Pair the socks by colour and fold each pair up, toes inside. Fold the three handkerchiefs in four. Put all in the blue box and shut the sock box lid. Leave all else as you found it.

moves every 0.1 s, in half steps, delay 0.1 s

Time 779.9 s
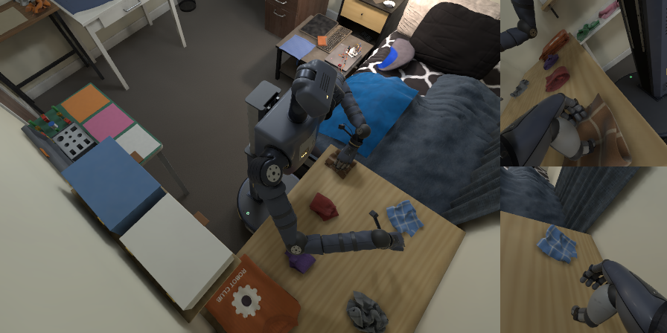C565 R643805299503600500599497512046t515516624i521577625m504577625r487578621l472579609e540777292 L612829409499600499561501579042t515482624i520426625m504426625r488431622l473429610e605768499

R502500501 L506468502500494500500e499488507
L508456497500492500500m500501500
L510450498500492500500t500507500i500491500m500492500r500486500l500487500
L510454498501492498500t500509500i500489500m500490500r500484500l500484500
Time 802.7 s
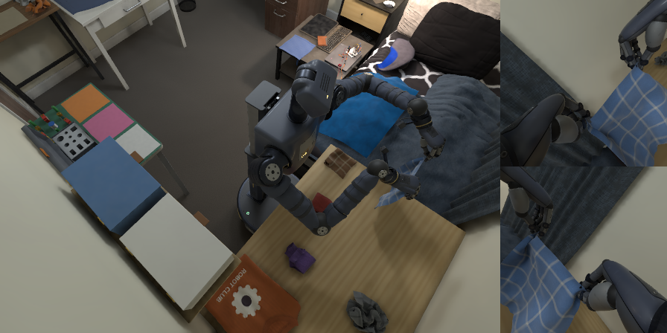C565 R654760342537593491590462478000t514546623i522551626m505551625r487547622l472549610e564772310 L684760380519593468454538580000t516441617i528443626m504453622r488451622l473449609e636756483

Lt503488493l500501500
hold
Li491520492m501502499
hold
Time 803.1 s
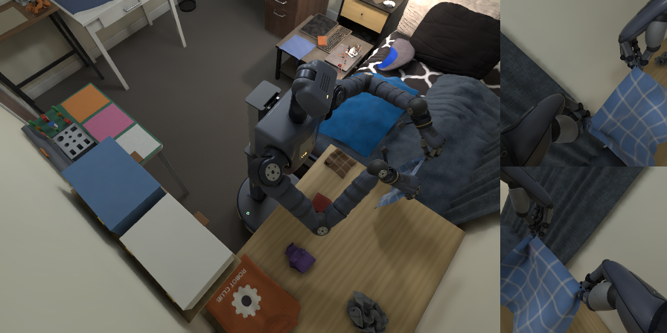C565 R654760342537593490590462478000t514546623i522551626m505551625r487547622l472549610e564772310 L684760380519593468454538580000t516441617i528443626m504453622r488451622l473449609e636756483

Lt504488493i495523491r500501500
Li500527489m500503499l500501500
Li503529489
Lt503485491
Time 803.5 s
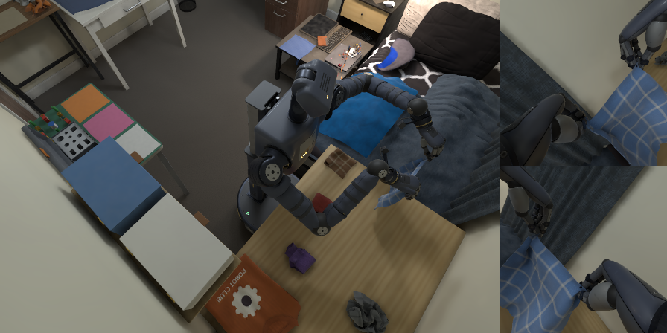C565 R654760342536593490590462478000t514545623i522551626m505551625r487547622l472549610e564772310 L684760380519593468454538580000t517442618i520437628m504455622r488452622l473450609e636756483

hold
R500500500502500501500 Lm501501499
hold
hold
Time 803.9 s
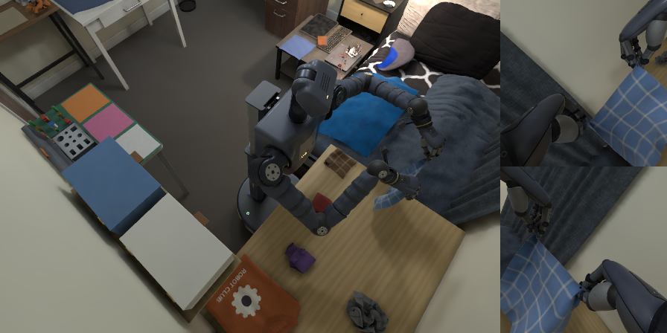C565 R654760342536593491590463477000t514545623i522551626m505551625r487547622l472549610e564772310 L684760380519593468454537580000t516443619i521438628m505455621r488452622l473451609e636756483

hold
hold
hold
hold
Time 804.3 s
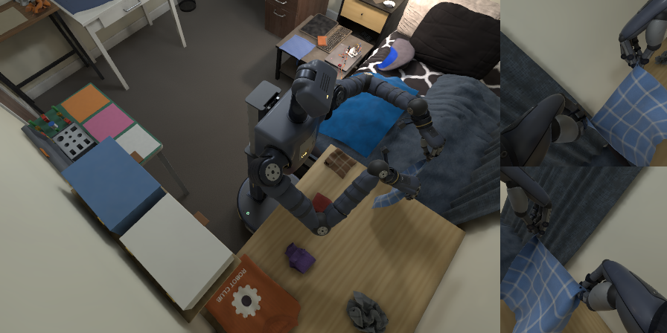C565 R654760342536593491590463477000t514545623i522551626m505551625r487547622l472549610e564772310 L684760380519593468454537580000t516443619i521438628m505456620r488452622l473451609e636756483

hold
hold
hold
hold
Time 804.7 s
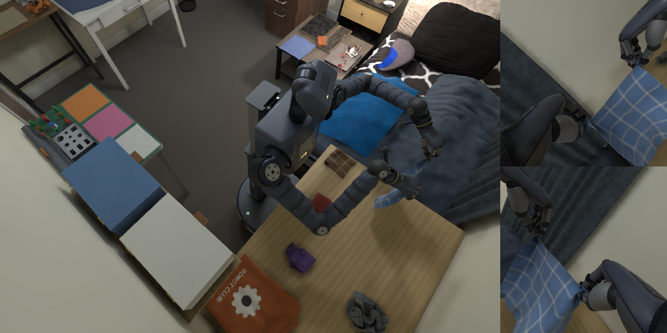C565 R654760342536593491590463477000t514545623i522551626m505551625r487547622l472549610e564772310 L684760380519593468454537580000t516443619i521438628m505456620r488452622l473451609e636756483

hold
hold
hold
hold
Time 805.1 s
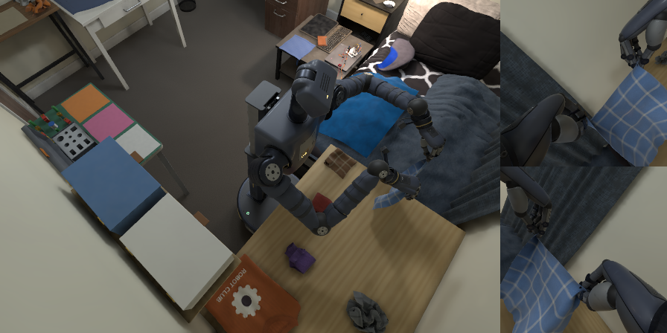C565 R654760342536593491590463477000t514545623i522551626m505551625r487547622l472549610e564772310 L684760380519593468454537580000t516443619i521438628m505456620r488452622l473451609e636756483

hold
hold
hold
hold
R512506492 L511502494
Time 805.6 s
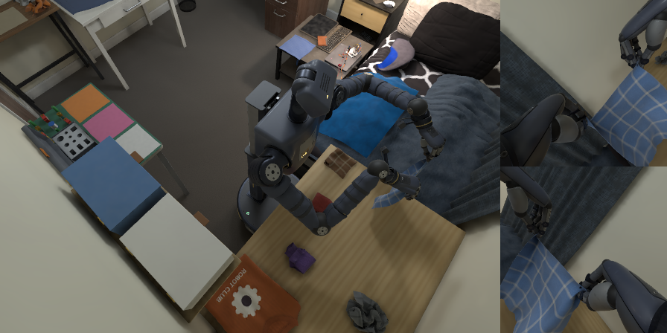C565 R654760342536593491590463477000t514545623i522551626m505551625r487547622l472549610e564772310 L684760380519593468454537580000t516443619i521438628m505456620r488452622l473451609e636756483

R526512485 L521506484502500501500
R533518483 L530508478502502501500
R534520485500500503500 L531510476502502501500
R532520488e507484492 L527510481
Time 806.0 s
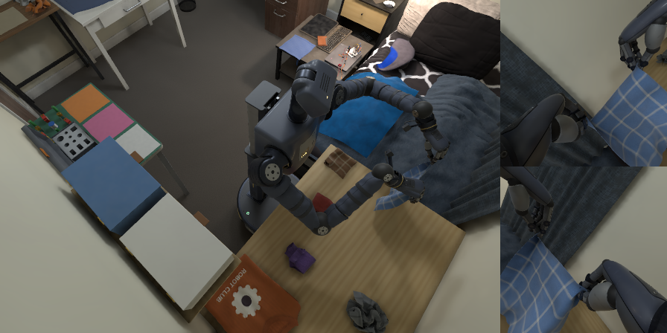C565 R660764339535593491590463477000t513545623i522551626m505551625r487547622l472549610e565772310 L689762377518593469454536581000t516443619i521438628m505456620r488452622l473451609e639758479

R529520491502500501500e506476481 L523510483503500500500
R521522491502500501500e503486487 L517512486
R514524493500500503500 L511514491502502501500
R502522501502498504500 L500516500503504503500
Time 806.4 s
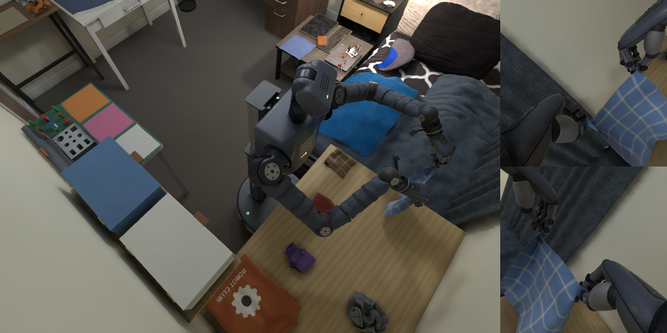C565 R666769337533594491591466477000t513545623i522551626m505551625r487547622l472549610e566768308 L694765373517594470454534582000t516443619i521438628m505456620r488452622l473451609e641760472

R490520512503498505500 L488516511506502502500
R475520520502498507500 L472518523507502504500
R461520530502498507500 L460518531507504504500
R453520536501498508500 L450520536507504504500
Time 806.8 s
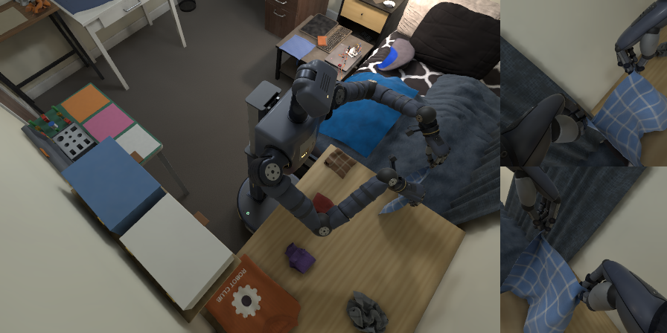C565 R662773340529595493593470478000t513545623i522551626m505551625r487547622l472549610e565770309 L690768377514595474455530584000t516443619i521438628m505456620r488452622l473451609e640759475

R450520539501496508500 L446522538507504504500
R452522538502496510500 L449524538507506504500
R454524535502496510500 L454526535507506504500
R459526533502496510500 L459528533509504505500
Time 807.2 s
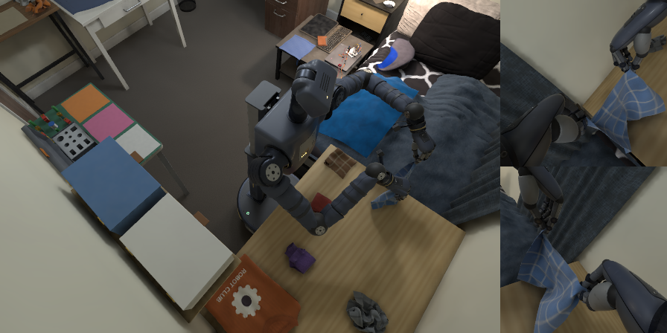C565 R651778348523597495595476480000t514546623i522551626m505551625r487547622l472549610e562775310 L679773385511597479458524587000t516443619i521438628m505456620r488452622l473451609e634754486

R463530531502498510500e488514505 L460528531509504505500
R463530531502498510500 L460530529509504505500
R461530530502496510500 L461532530509504505500e477482527
R462532528502496510500 L461532530509506505500e475496523
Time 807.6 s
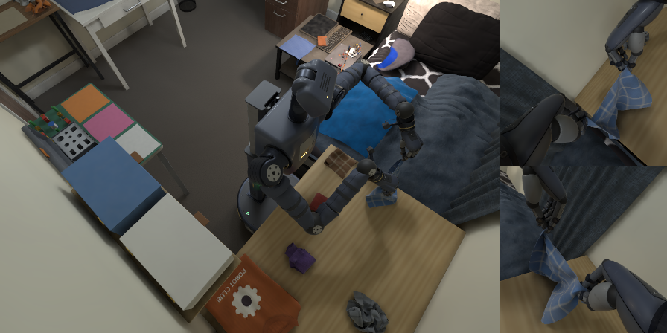C565 R641785356516599497597484482000t514546623i522551626m505551625r487547622l472549610e558780312 L669781393507599485460516590000t516443619i521438628m505456620r488452622l473451609e628746496

R465532528502496510500 L461532530510506503500
R465530528501496508500 L462532528509504502500
R465528528501496508500 L467530527507504504500
R467530527501496508500 L467530527509506505500
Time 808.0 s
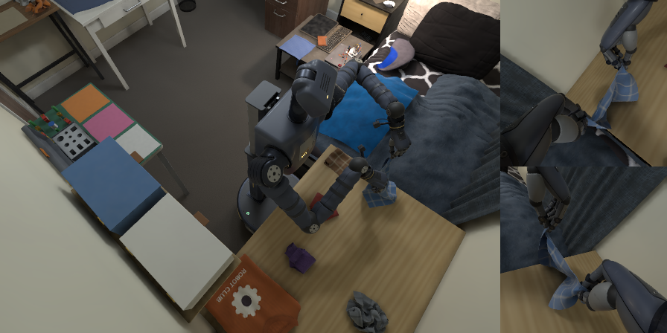C565 R633792363510599498598490485000t514546623i522551626m505551625r487547622l472549610e555784315 L661788400504600491463510592000t516443619i521438628m505456620r488452622l473451609e621750500

R469530524502496507500 L466530524510506503500
R470528522502498507500 L469530521509506502500
R472528521500498506500 L472526521507504504500
R475526520500496506500 L475526520507504504500
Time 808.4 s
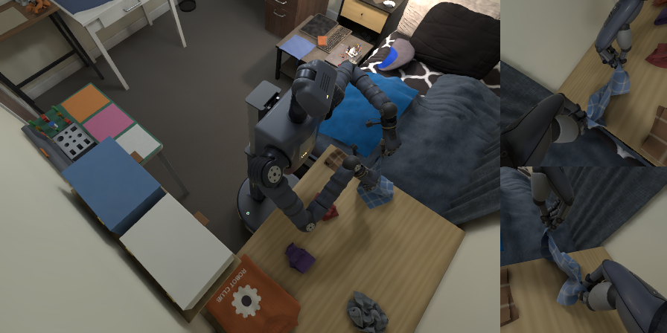C565 R627798367506600499599494486000t514546623i522551626m505551625r487547622l472549610e552786316 L655794404502600496466504594000t516443619i521438628m505456620r488452622l473451609e617752502

R477524520500496506500 L476524519509504502500
R479522519500498506500 L477522517507504501500
R481520516500498506500 L480522514506504502500
R484516513 L482518511506504502500
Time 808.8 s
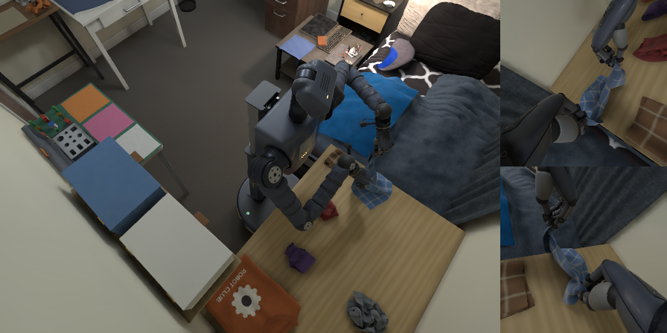C565 R622803372502600500599498489000t514546623i522551626m505551625r487547622l472549610e550789318 L649799409500600502469499595000t516443619i521438628m505456620r488452622l473451609e612754504

R487514510500498503500e494502498 L487514510
R490508505 L492508506502502501500
hold
R500500500
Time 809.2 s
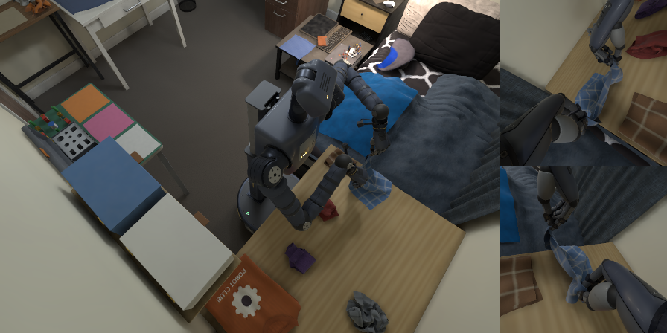C565 R620806373500600500599500490000t514546623i522551626m505551625r487547622l472549610e548790318 L647802411499600504471496596000t516443619i521438628m505456620r488452622l473451609e609754505

hold
hold
hold
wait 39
Le494512498
